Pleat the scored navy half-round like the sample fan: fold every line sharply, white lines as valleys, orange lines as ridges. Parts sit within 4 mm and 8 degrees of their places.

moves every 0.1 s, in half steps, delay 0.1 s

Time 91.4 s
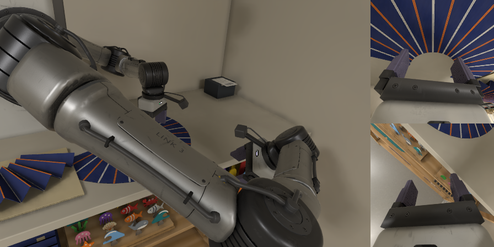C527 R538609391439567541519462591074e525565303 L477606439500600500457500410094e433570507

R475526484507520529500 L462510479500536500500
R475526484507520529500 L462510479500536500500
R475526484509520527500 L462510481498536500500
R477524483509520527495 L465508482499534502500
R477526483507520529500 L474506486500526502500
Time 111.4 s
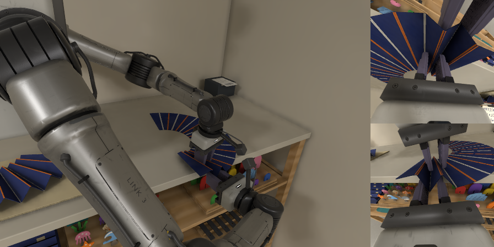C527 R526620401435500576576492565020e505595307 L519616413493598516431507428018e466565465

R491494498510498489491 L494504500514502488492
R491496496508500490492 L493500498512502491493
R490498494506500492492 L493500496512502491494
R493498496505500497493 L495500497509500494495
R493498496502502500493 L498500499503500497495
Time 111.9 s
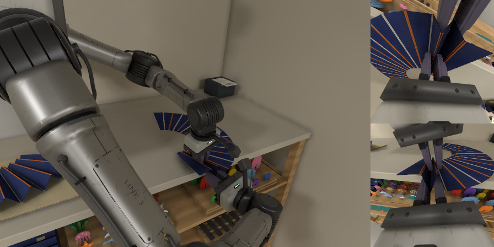C527 R525620400435501576575481564013e504595306 L517616411503597525428520433010e466564465

R493500496500504500494 L500502500502500500500
R493500496500504502494 L500502500
R493500496500504502500 L498502499502500500500
R493500496500504500500
R493500496500504500500 L498504500500500498500
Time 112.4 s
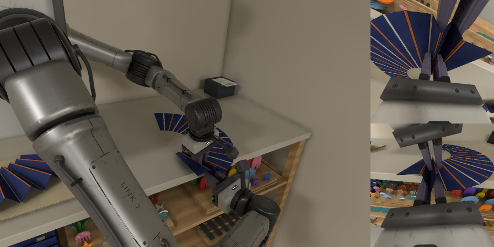C527 R523619399437500578576481561012e503595303 L516615411504597526427520435010e467563465

R491500496 L498504500500500500500
R491500496500504502500 L498502499502500500500
R490500494500504502500 L498502499502500500500
R490500494500504500500e496494484 L498502499501500498500
R491500496500504500500 L498504500501500498500
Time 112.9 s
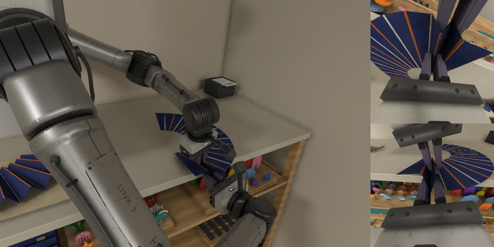C527 R522619398440500580578481559012e501595301 L515615410505597525424520438010e467564465

R491500496500504502500 L500502500500500500500
R491500496500504502500 L498502499500500500500
R490500494500504500500 L498502499501500498500
R490500494500506500500 L498502499501500498500
R491500496 L498502499500500500500
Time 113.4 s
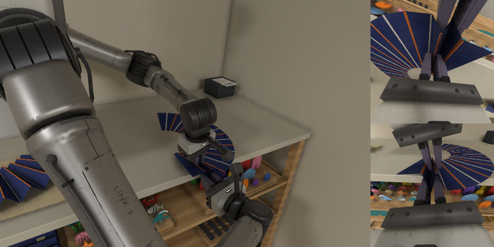C527 R520619397443500582580480556012e500594298 L514615409506597525422520441010e466564465

R491500496500504502500 L498502499500500500500
R491500496500504502500
R490500494500506500500 L498502499501500498500
R488500495500506500500 L498504499501500498500
R489500497 L498504499502500500500
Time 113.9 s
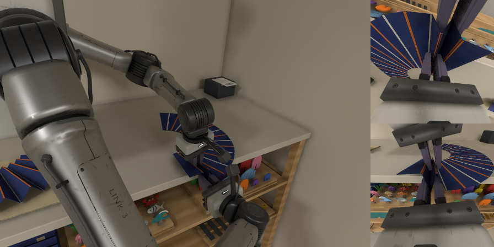C527 R519619396446501584583480553011e498594295 L513615408507597525420520444010e466564466

R491500496500504502500 L498502500500500500500
R491498496500504500500 L498502500
R491500496500504500500 L498502499501500498500
R491500496500504502500 L498504499501500498500
R489500497500506502500 L498504499502500500500
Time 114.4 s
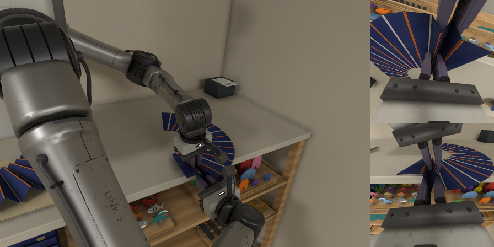C527 R517620395449501586584480550011e496594292 L512615407508597525418521447010e466564466

R489500497 L498502499500500500500e502492501
R491498496500504500500 L498502499e502492501
R491498498500504500500 L498502500500500498500
R491500498500504500500 L498502500
R491500496500504502500 L498504500502500500500
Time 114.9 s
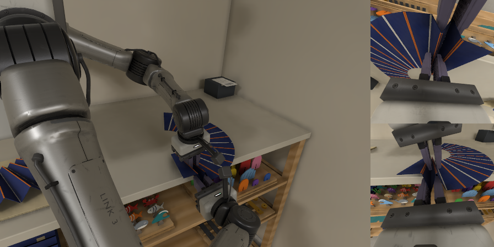C527 R516619394452501588586481547011e494593290 L510615406509597524416520450010e467562466

R491500496500504502500 L498504499
R491500496500504502500 L498502499500500500500
R491500498500504500500
R491500498500504500511 L500502500501498498500
R491500498 L498504500501498498500
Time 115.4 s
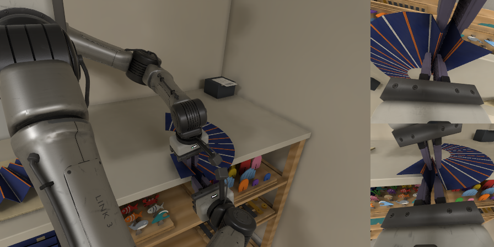C527 R514619393455501589588481544011e492593288 L509615406510597524414520453010e467562466

R491500498500504500500 L498504500500498500510
L500504502498498507509
L503504503493496514500
L502504501492498516500
R500502500502500500500 L504502501492500516503
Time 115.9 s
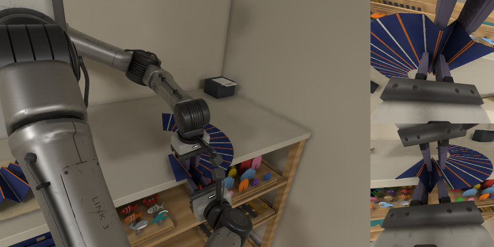C527 R513619393457501590589481542023e491593286 L509616406503598521413513452019e466563466

R500506500501500498497 L502502501494500516500
R500510502501500498509 L502502501493498514508
R500510502494500510500 L507498504496494509500
R500510500489500523510 L510492508499490502513
R501510498488500526505 L512488507500492500500
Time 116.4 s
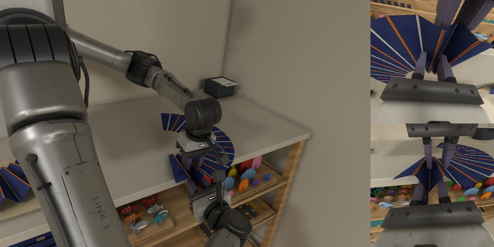C527 R513621393457500590589486543022e490594287 L511616407491598515414500449032e466564465

R500510500491500521514 L510486506500494500504
R498520500495500512500 L505486505500496500500
R500534502496498507518 L503486505500494500505
R513530511494490510500 L511488512500486500500
R530518519491482515528 L521490519500480500505
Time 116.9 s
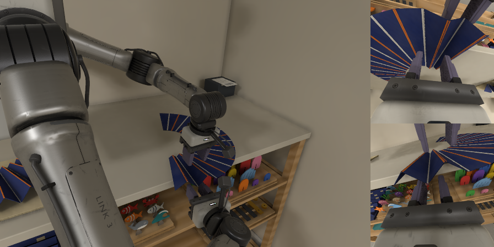C527 R513627393455500590590502545032e491595289 L513612408490598514417500444042e467562466

R537508524488478517500 L527492524500476500500
R537504524486478518500 L527496524500474500500
R532500523486478518500 L524502523500474500500
R530496519488480517500 L522506521500476500500
R519496512494488510500 L514504513500484500500
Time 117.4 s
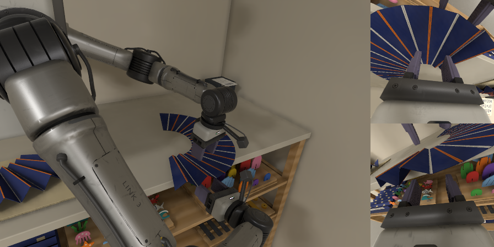C527 R523629399438501579577522560055e502596304 L519611414487598512433500426047e467562466

R507498504499496502500
hold
hold
hold
hold
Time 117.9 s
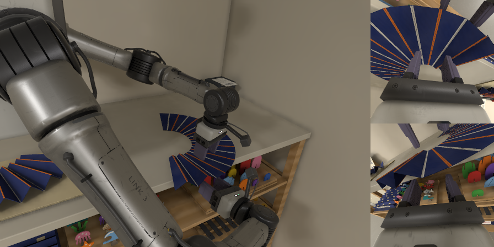C527 R524628400435500576574525562055e505596308 L520611415486598511436500423047e467562466

R504488501497498505500 L504520501
R506476500492498508497 L509538502501498498500
R506472500492498508500 L507538502
R502478500e510486491 L502528500500500500500
R500484502503500497496 L498516500
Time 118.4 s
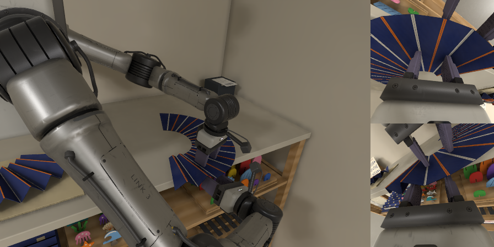C527 R526624401434500576572532562052e507594308 L522618416487599511437501422047e466564464

R500486502511500487489 L498504500500502500494
R502486501519500479500 L498502499
R502488501523500476491 L498504499500502500487
R500490500521500478500 L495506497502504500500
R496490499520498481491 L496508499504504499490
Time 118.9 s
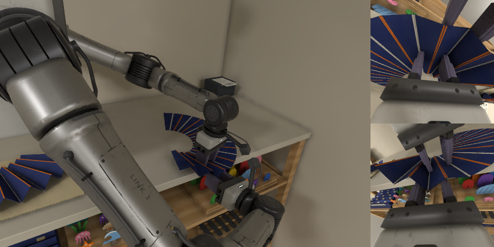C527 R526621401435501576575512565035e507593307 L521618415487599510435500424035e466565464

R493492498519498479500 L493506498509504494500
R493496496519498479490 L493504498514504488488
R493496498520498481500 L493502496516504484500
R493494498518498481490 L494504500518502483490
R493492498516498482490 L493502498518502483490
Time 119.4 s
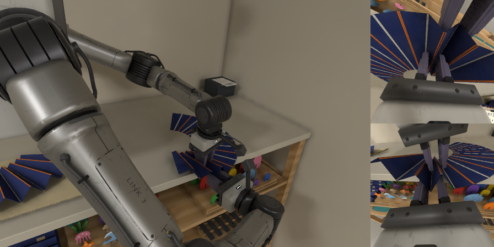C527 R526620401435500576575486564020e505595307 L519616412498598519431513429017e467564465

R491494496515498484491 L494500500520502483494e507486496
R493496496515500484492 L493498498518502483494
R493498496513500486493 L493498496516502484494
R491500496508502492493 L493500496
R491500496501502498494 L495502497503500497500
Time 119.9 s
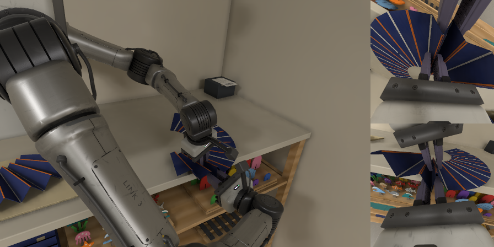C527 R525619400435500576572468561012e504596306 L517615411514593534431534436011e468561464

R493500496500502500494 L498502499501500498500
R493500496500504500494 L498502499500500500500
R493500496 L498502499500500500500
R491500496500504502500 L498502499500500500500
R491500496 L498502499500500500500
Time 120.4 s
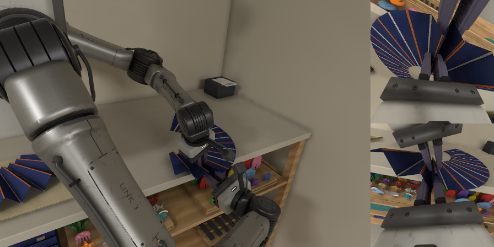C527 R524619399438500578574467559011e502596303 L516615410515593534429534438011e468561464

R491500496500504500500 L498502499500500498500
R491500496500504500500 L498502499500502498500
R491500496500504500500 L498502499
R491500496500504500500 L498502499500500500500
R491500496500504500500 L498502499500502500500
